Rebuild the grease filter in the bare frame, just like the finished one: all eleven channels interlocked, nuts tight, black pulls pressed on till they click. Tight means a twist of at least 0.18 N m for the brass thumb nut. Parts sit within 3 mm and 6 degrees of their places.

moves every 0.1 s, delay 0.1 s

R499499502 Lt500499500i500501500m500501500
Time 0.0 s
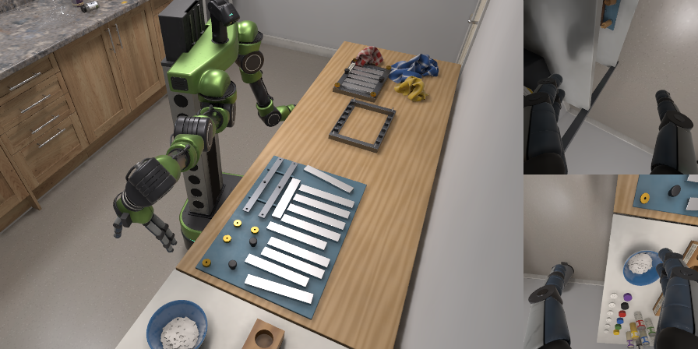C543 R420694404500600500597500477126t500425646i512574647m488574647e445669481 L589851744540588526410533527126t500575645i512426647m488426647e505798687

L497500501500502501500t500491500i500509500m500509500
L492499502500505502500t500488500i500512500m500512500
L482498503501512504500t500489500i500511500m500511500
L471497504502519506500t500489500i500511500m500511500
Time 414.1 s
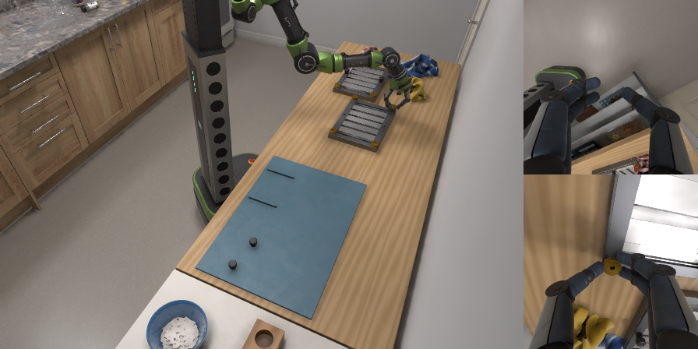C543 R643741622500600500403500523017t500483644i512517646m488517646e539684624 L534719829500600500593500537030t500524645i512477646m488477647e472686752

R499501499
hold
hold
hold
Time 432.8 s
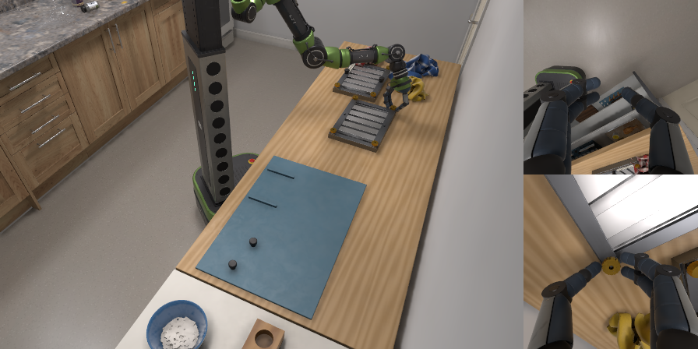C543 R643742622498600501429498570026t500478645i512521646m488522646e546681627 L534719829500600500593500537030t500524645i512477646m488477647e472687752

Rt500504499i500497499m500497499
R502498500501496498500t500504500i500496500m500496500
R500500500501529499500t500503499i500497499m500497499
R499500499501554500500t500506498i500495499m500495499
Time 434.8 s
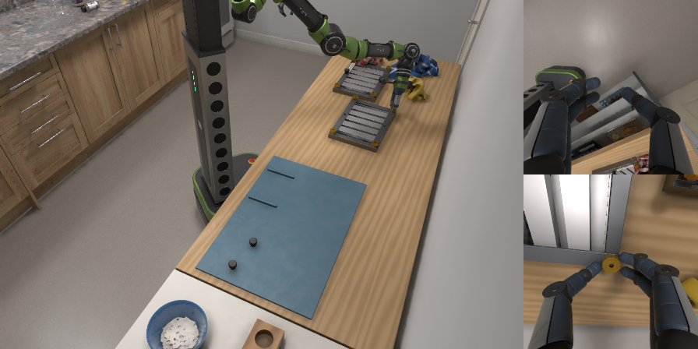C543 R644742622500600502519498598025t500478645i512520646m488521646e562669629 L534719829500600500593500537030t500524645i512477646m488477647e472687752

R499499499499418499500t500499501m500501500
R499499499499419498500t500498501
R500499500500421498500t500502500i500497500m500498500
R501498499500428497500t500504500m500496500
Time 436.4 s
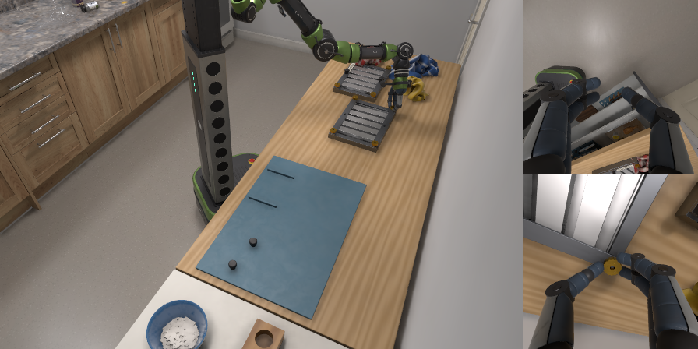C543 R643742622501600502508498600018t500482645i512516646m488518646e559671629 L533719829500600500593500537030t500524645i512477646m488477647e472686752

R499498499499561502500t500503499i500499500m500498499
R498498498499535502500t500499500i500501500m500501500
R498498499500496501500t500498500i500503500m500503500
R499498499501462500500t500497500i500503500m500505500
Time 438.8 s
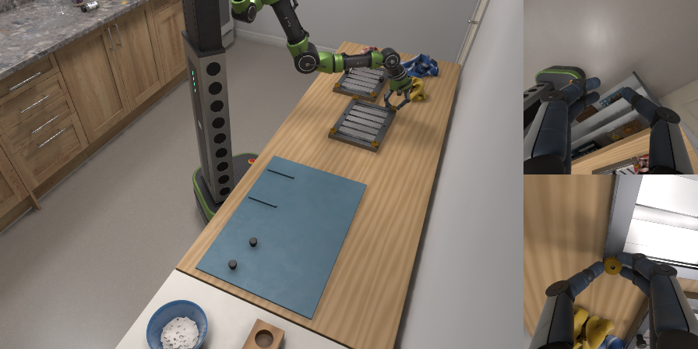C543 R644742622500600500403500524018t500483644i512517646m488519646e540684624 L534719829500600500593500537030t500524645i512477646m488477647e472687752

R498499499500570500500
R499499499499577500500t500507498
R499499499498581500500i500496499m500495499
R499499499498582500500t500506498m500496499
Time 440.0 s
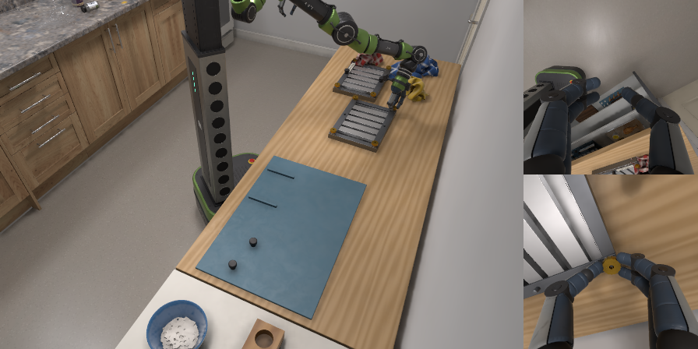C543 R643742622500600500571500570019t500481645i512517646m488518646e575655629 L534719829500600500593500537030t500524645i512477646m488477647e472686752

R498498499500430500500i500503500
R498498499499422500500t500498500
R498498499499419500500t500499500i500502500
R499499499499418499500i500502500
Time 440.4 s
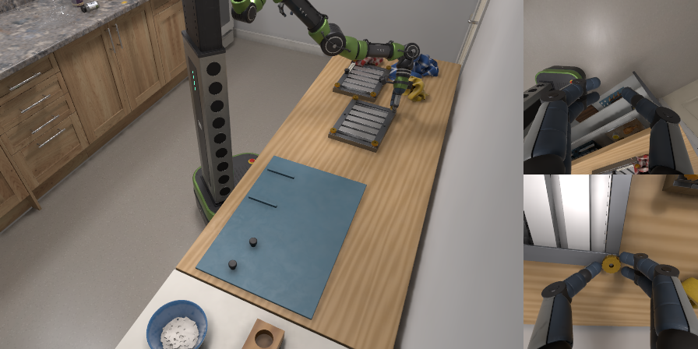C543 R644742622500600502518498598026t500478644i512521646m488522646e562669630 L534719829500600500593500537030t500524645i512477646m488477647e472687752

R499499499499418499500t500499501m500501501
R499499499499419498500t500498501i500500501
R500499499499421498500t500502500i500497500m500498500
R500498499500428497500t500504500i500495500m500495500
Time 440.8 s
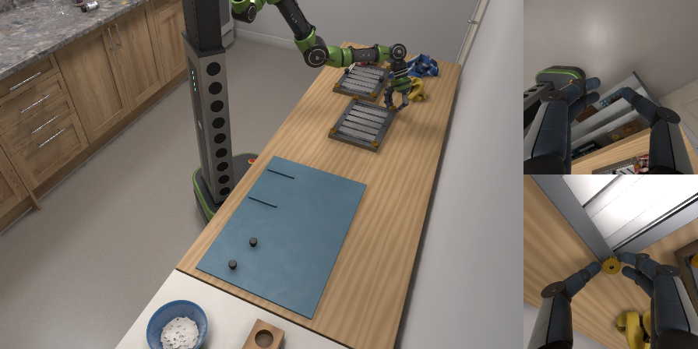C543 R643742622498600501436498577029t500477645i512523646m488523647e547680627 L534719829500600500593500537030t500524645i512477646m488477647e472687752

R501498499500450497500m500495500
R501499499500477497500t500500501i500499500m500499500
R500500500501513498500t500503499i500498499m500498499
R499500500501542500500t500508497i500494498m500494498
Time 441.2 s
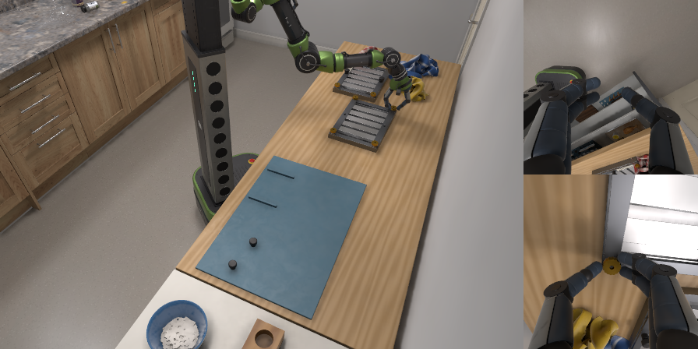C543 R644742622499600500404500526022t500479645i512518646m488519647e540684624 L534719829500600500593500537030t500524645i512477646m488477647e472686752

R499500500501563500500t500511496i500491497m500491497
R499499499500574500500i500493498
R499499499499580500500m500493498
R499498499498582500500
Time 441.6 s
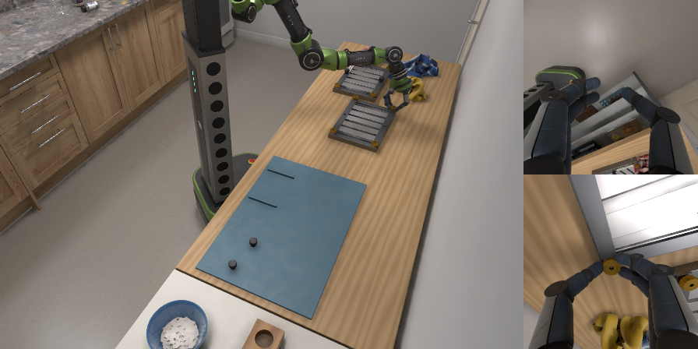C543 R643742622499600502429498571017t500482644i512515645m488518646e545681627 L534719829500600500593500537030t500524645i512477646m488477647e472686752

R499498499498582500500
R499498499498582500500
R499498499499582501500
R499498499499580501500t500507498i500496499m500495498
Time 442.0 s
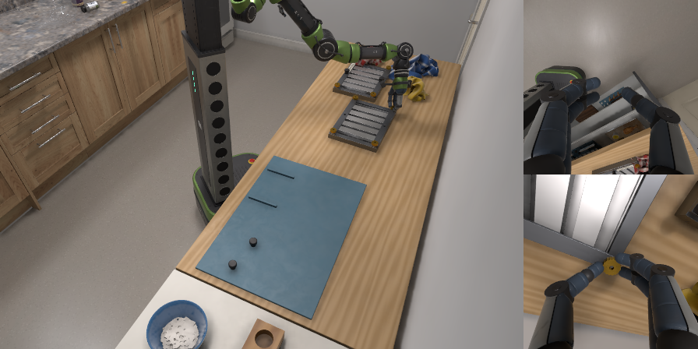C543 R643742622501600502508498600017t500482644i512515645m488517646e559671629 L533719829500600500593500537030t500524645i512477646m488477647e472687752

R498497498499561502500t500503500i500499500m500498500
R498497498499535502500t500499500i500501500m500502500
R498498498500497501500t500498500i500502500m500503501
R499498499500465500500t500497500i500503500m500504500
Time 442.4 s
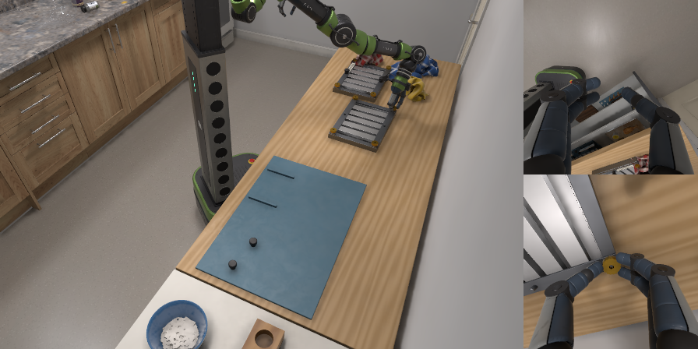C543 R643742622501600500570499571018t500481645i512516646m488517646e574657629 L533719829500600500593500537030t500524645i512477646m488477647e472687752

R499498499500442500500m500504500
R498498499500431500500t500498500
R498498499499427500500
R498499499499425500500i500502500
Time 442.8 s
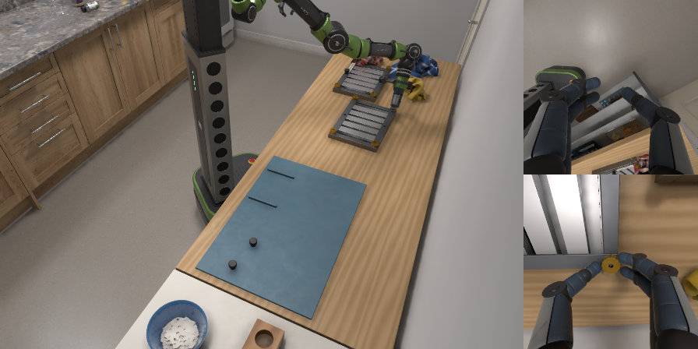C543 R644742622501600501532498595025t500478645i512519646m488521646e565667630 L534719829500600500593500537030t500524645i512477646m488477647e472687752

R499499499499425499500i500502500
R499499499499425499500t500501501i500501501m500499501
R499499499499425498500t500502500i500499500m500499500
R500499499499428498500t500501501i500499501m500499501
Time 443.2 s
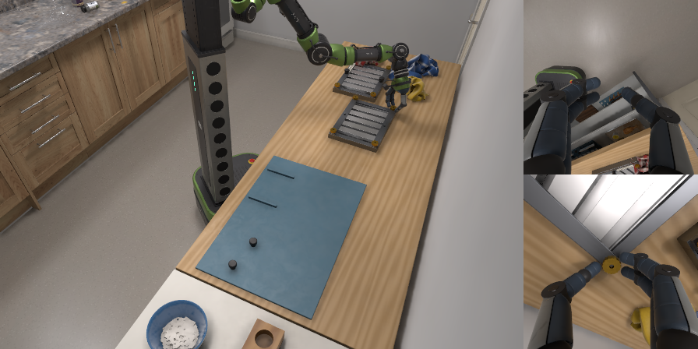C543 R644742622499600502454498589027t500477645i512521646m488522646e550678628 L534719829500600500593500537030t500524645i512477646m488477647e472687752

R500498498499446498500t500501500i500499500m500499500
R501498498500471498500t500505499i500497499m500496499
R500499499500507499500t500501500i500499500m500499500
R499500499501537499500t500504499i500497499m500497499
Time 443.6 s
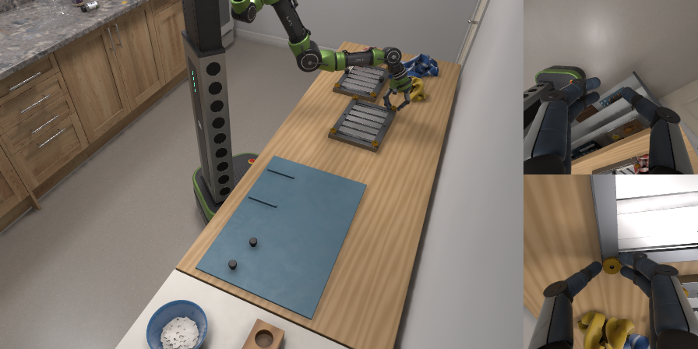C543 R644742622499600500410499544023t500480645i512520646m488520646e542683625 L533719829500600500593500537030t500524645i512477646m488477647e472686752

R499500500500559500500t500507498i500494499m500494499
R498500499500569500500t500509497i500493498m500492498
R499499499499573500500
R498498499499574500500t500509497i500494498
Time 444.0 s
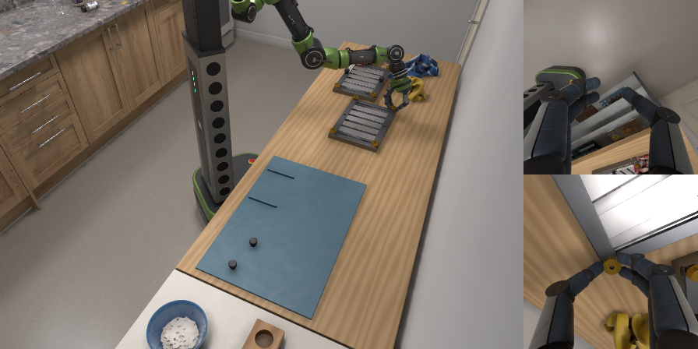C543 R643742622499600502440498580017t500482645i512516646m488517646e547680627 L534719829500600500593500537030t500524645i512477646m488477647e472686752

R499498499498575500500t500508498i500495499
R499498499499575501500t500507498i500496499m500495499
R499498500499575501500
R500498499499573501500t500505498i500499500m500495499
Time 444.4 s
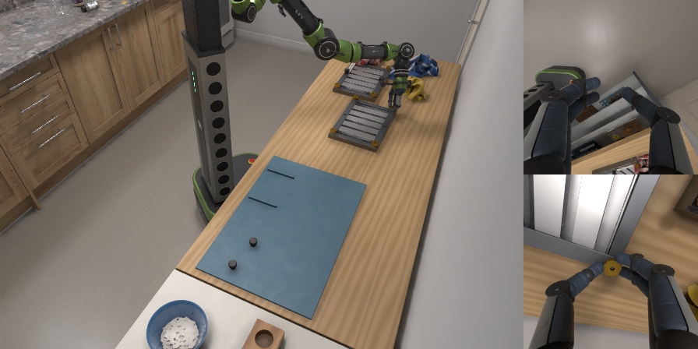C543 R643742622501600501515499599016t500482645i512514645m488518646e561670630 L533719829501600500593500537030t500524645i512477646m488477647e472687752

R498497499499555502500t500502499i500499500m500498499
R497497499500534502500t500499500i500501500m500501500
R497497499500516501500t500498500i500502500m500503500
Rt500497500i500504500m500503500
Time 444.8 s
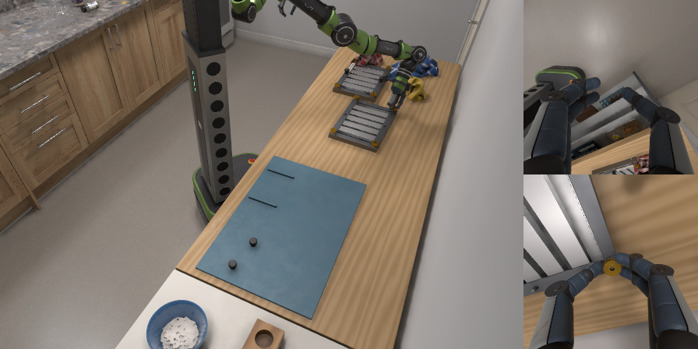C543 R643742622500600500571500571018t500481645i512514645m488519647e574656629 L534719829500600500593500537030t500524645i512477646m488477647e472687752

Rt500496500i500505500m500503500
R499498499501499500500t500497500
R499499499501479500500i500503500
R499499499501456500500i500501500
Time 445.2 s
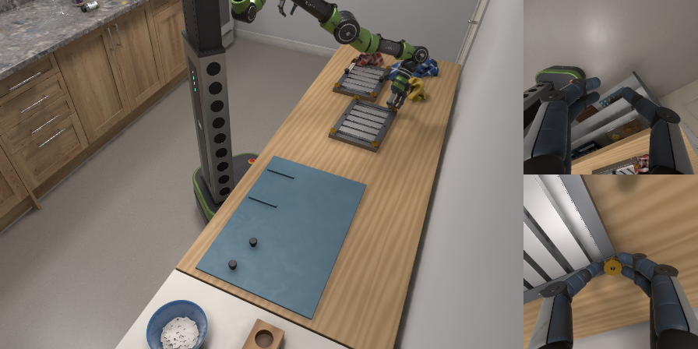C543 R643742622500600500575500567026t500477645i512519646m488522647e576654628 L534719829500600500593500537030t500524645i512477646m488477647e472687752

R498499500500436500500
R497498500499425499500i500502500
R497498499499421499500t500499501i500503501
R498498499499419499500t500501501i500500501m500498500
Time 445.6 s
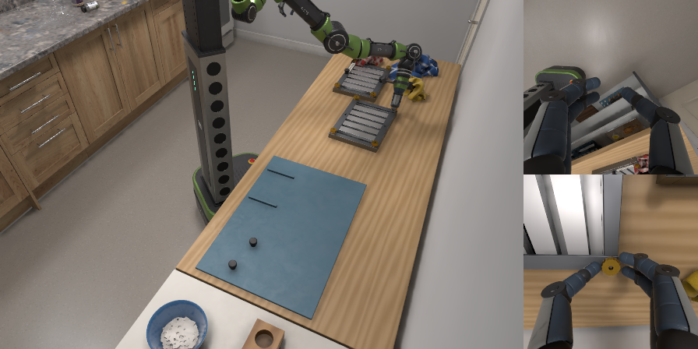C543 R644742622500600502529498596028t500477645i512520646m488523647e564667630 L534719829500600500593500537030t500524645i512477646m488477647e472687752

R499499499499419499500t500502499m500498499
R500499499499420499500t500502500i500499500m500498500
R500499498498438498500
hold
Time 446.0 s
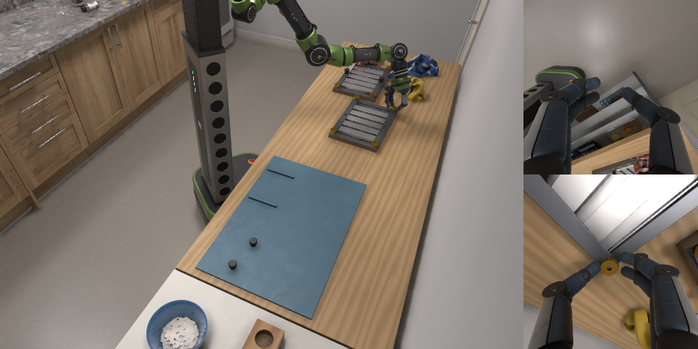C543 R643742622498600502446498584027t500477645i512521647m488521646e549679628 L534719829500600500593500537030t500524645i512477646m488477647e472687752

R500498499499483498500t500502500
hold
hold
hold
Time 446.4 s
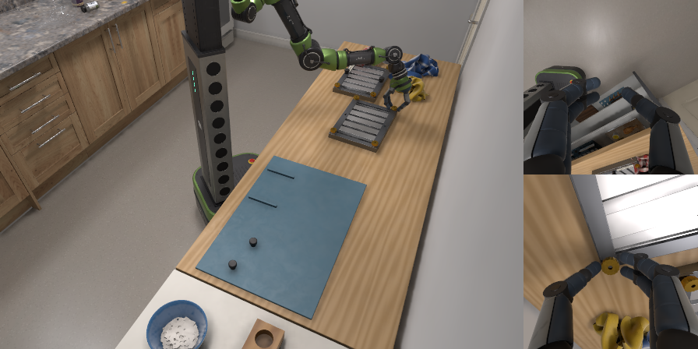C543 R644742622500600500422500562026t500478646i512521646m488521647e544682626 L534719829500600500593500537030t500524645i512477646m488477647e472686752

R500500499
R502500498i500496501m500496500
Ri500496500m500495500
R501500498i500495500m500495500
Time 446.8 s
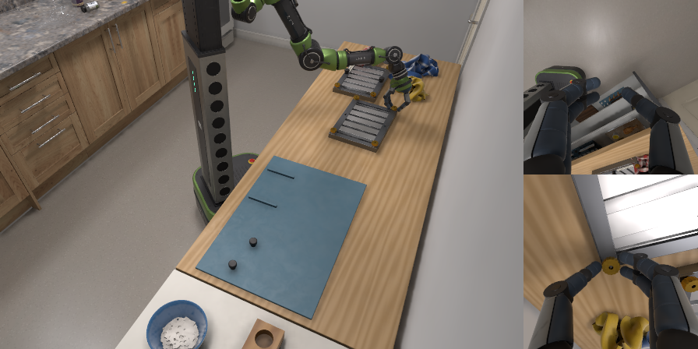C543 R644742622500600500422500562024t500478646i512520647m488519647e544682626 L534719829500600500593500537030t500524645i512477646m488477647e472687752

Ri500494500m500498500
Rt500504499i500497499m500497499
Rt500512495i500491496m500491496
Rt500521491i500485493m500484493
Rt500524488i500480491m500480491
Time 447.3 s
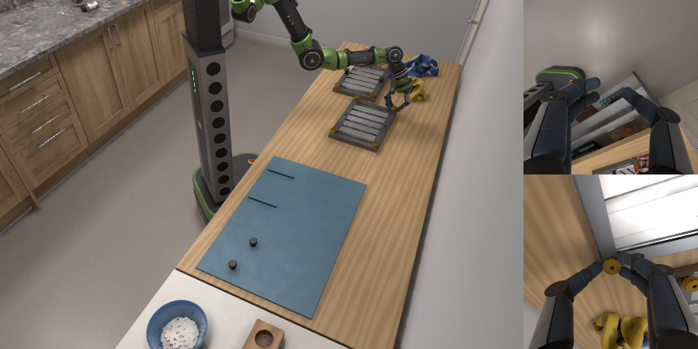C543 R644742622500600500422500562018t500481645i512517647m488517647e544682626 L533719829500600500593500537030t500524645i512477646m488477647e472687752

R500499499500501500500t500520491i500483493m500482493
R500498499500508500500t500522490i500482492m500480492
R499498499500517500500t500521490
R499498499500524499500
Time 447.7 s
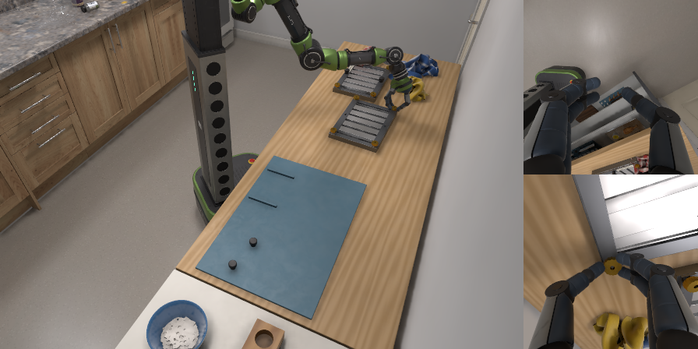C543 R644742621500600500423500563015t500483644i512515646m488516646e545681626 L534719829500600500593500537030t500524645i512477646m488477647e472687752

R499498499500527499500
R500498499500523499500
R500498500500518500500
R501498500500514500500i500485494m500477490
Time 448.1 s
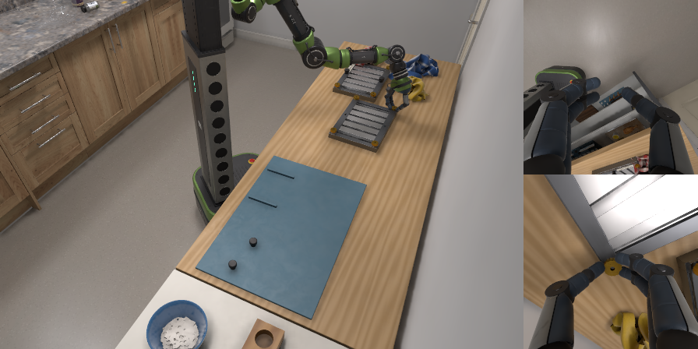C543 R644742621500600500440500580015t500484644i512513645m488518647e547680627 L534719829500600500593500537030t500524645i512477646m488477647e472687752

R501498500500511500500
R500499500500510500500i500488495
R500498500500510500500
hold
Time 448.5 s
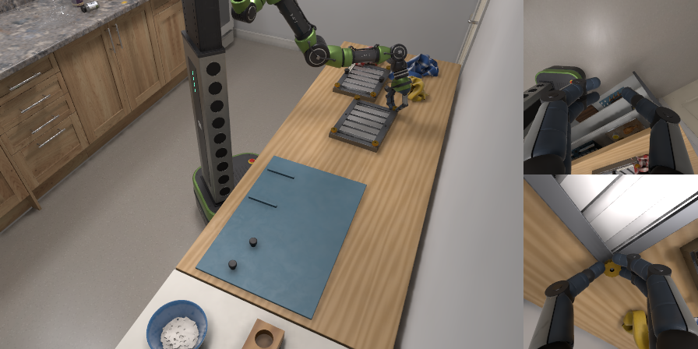C543 R644742621500600501452499587013t500484643i512511645m488518647e550678628 L534719829500600500593500537030t500524645i512477646m488477647e472686752

hold
Ri500491496m500476489
hold
hold
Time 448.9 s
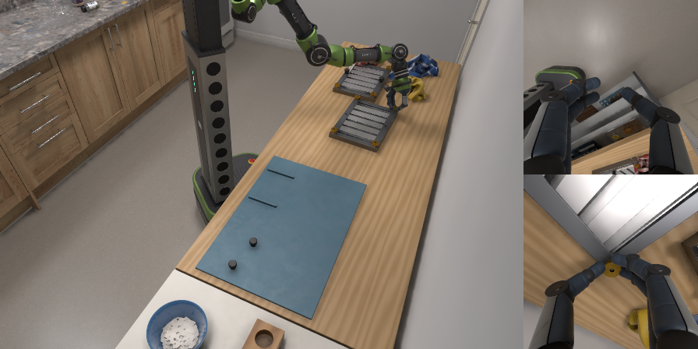C543 R644742621500600501457499590013t500484643i512510644m488518647e551678628 L534719829500600500593500537030t500524645i512477646m488477647e472687752

R499499500500501500500t500518492i500493497m500479491
Rt500508497i500497499m500491497
R499499500500502500500t500499500i500501500m500501500
R499499500500499500500t500498500i500502500m500502500
R499499501499488500500t500497500i500503500m500503500
R500499501500474500500t500497500i500504500m500503500
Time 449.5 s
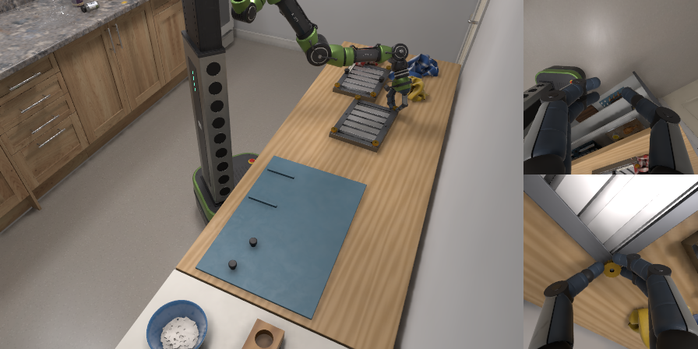C543 R644742621500600501457499591017t500482644i512511645m488520647e551677628 L534719829500600500593500537030t500524645i512477646m488477647e472686752

R500499500500464499500t500497500
R500499499500461499500
R499499499500471499500t500499500
R499499499500483499500
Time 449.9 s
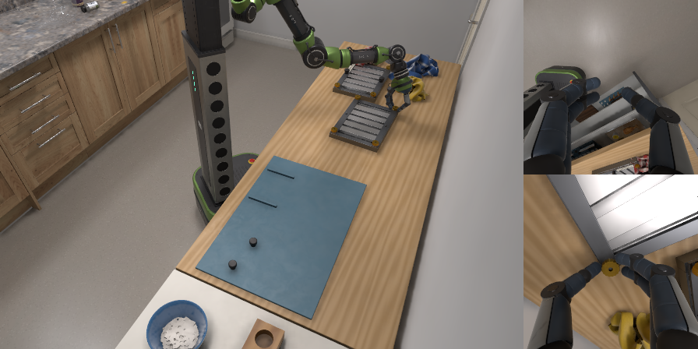C543 R645742621500600501432499573024t500478644i512515645m488523647e546680627 L534719829500600500593500537030t500524645i512477646m488477647e472687752

hold
hold
Rt500501500
hold
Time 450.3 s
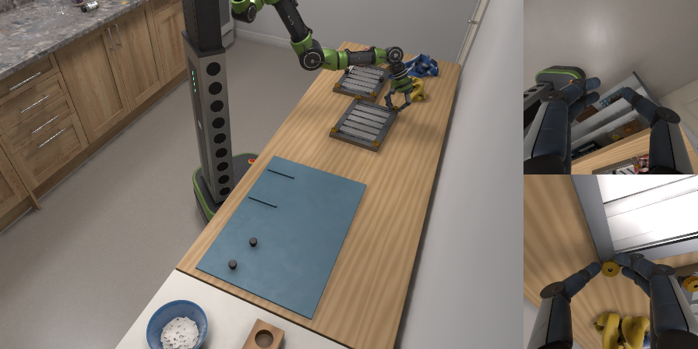C543 R645742621500600500422500562024t500477644i512515645m488523647e544681626 L534719829500600500593500537030t500524645i512477646m488477647e472686752

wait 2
R501499501
R503499501t500501502i500499502m500495500
R504499501t500502502m500494500
Rt500502501i500498501
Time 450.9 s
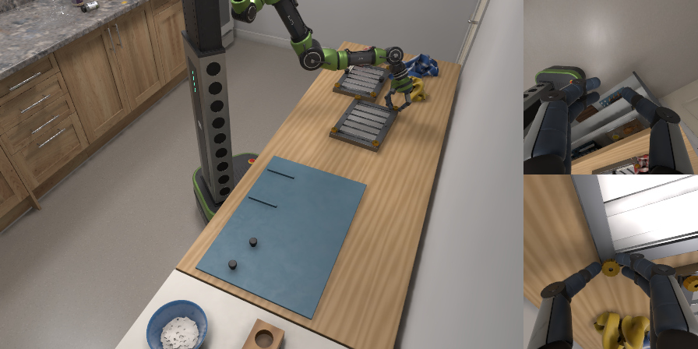C543 R645742622500600500422500562023t500478644i512515645m488522647e545681626 L534719829500600500593500537030t500524645i512477646m488477647e472687752

Rt500505500i500501500m500494500
Rt500506500m500499500
Rt500501500i500499500m500498499
Rt500509496i500490497m500491496
Rt500518491i500482493m500482493
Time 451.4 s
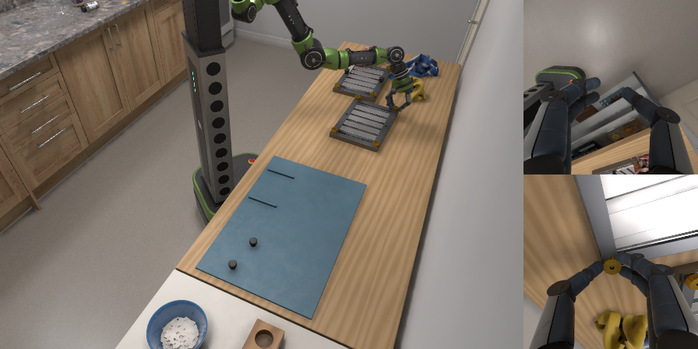C543 R646742622500600500422500562019t500481646i512516647m488518647e546681626 L534719829500600500593500537030t500524645i512477646m488477647e472686752

R499499500499502500500t500525487i500478490m500477490
R499499500500512500500t500522490i500481492m500480492
R499499500500521500500t500522489i500481492
R499499500500521500500t500523488i500480491m500479491
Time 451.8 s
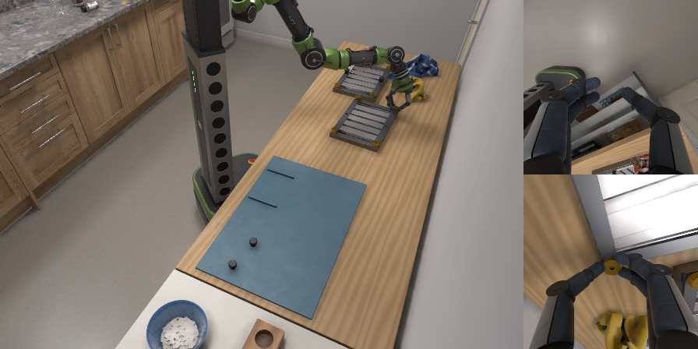C543 R646742622500600500425500566015t500483645i512514646m488516646e546681626 L534719829500600500593500537030t500524645i512477646m488477647e472687752

hold
hold
hold
hold
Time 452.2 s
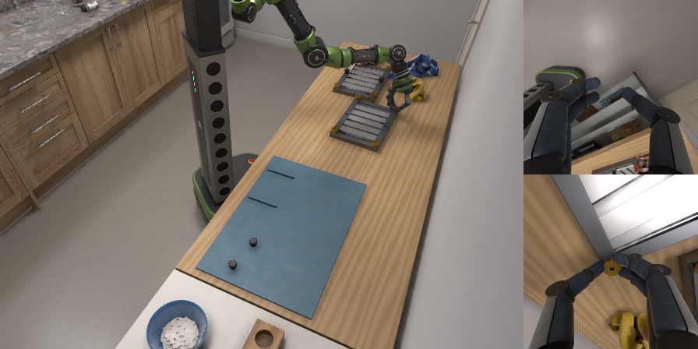C543 R646742622500600500436500577015t500483644i512512646m488517646e548679627 L534719829500600500593500537030t500524645i512477646m488477647e472687752

Ri500482492
hold
R499498500500502500500
R499498500500505500500
R499498500500507500500
hold
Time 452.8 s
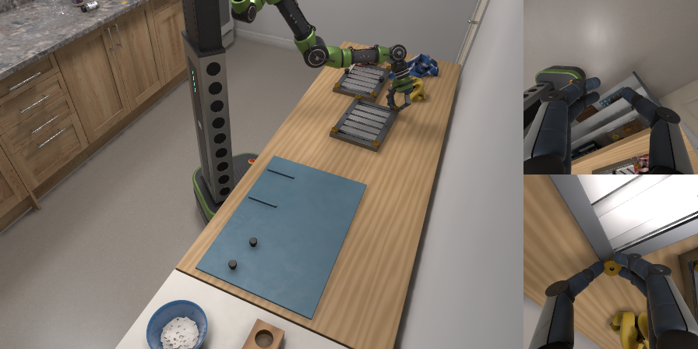C543 R646742622500600500437500578015t500483644i512512646m488517646e549679627 L534719829500600500593500537030t500524645i512477646m488477647e472687752

R499498500500504499500
hold
Rt500523489i500486493m500477490
hold
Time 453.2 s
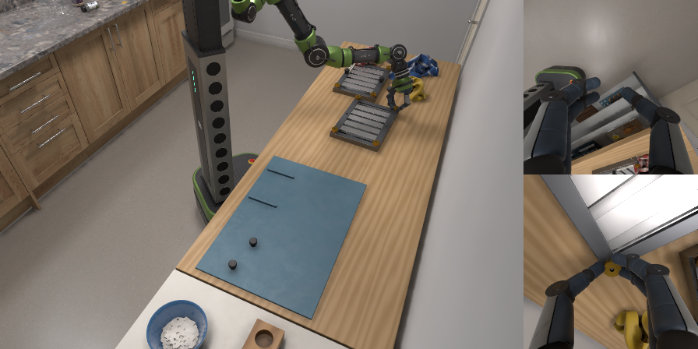C543 R645742622500600500441500581013t500483644i512510645m488517647e549679628 L534719829500600500593500537030t500524645i512477646m488477647e472687752

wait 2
R500498500499501500500t500512496i500493498m500488496
Rt500499500i500500501m500499500
Rt500498500i500502500m500501500
R499499500500498500500t500498500i500502500m500502500
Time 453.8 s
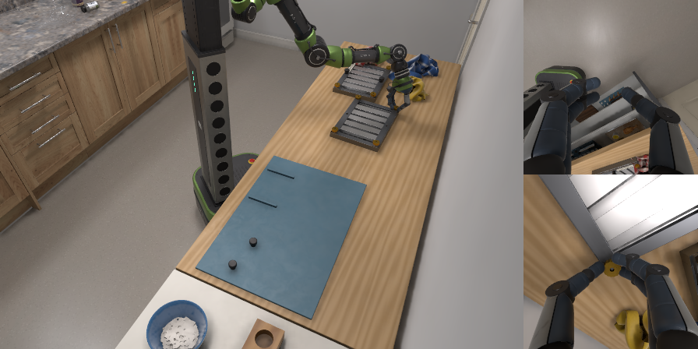C543 R646742622500600500442500581016t500482644i512511646m488519647e549678628 L534719829500600500593500537030t500524645i512477646m488477647e472686752

R500500500500484500500t500497500i500503499m500503500
R500500500500471500500t500495500i500510500m500505500
R499499499500472500500t500493500i500513500
Rt500496501i500512501m500502500
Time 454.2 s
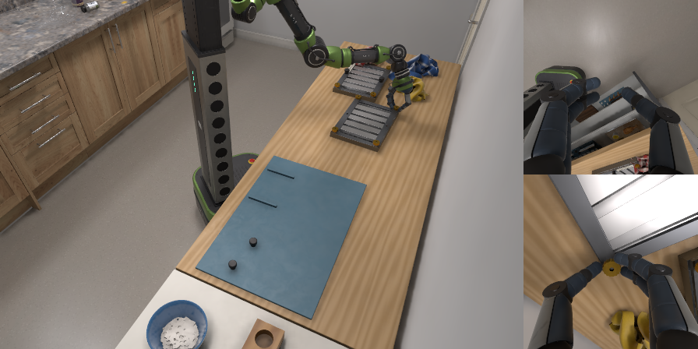C543 R646742622500600500432500574022t500478645i512514646m488521647e548679627 L534719829500600500593500537030t500524645i512477646m488477647e472687752

Rt500499501i500505501
hold
Ri500499500
R499500500
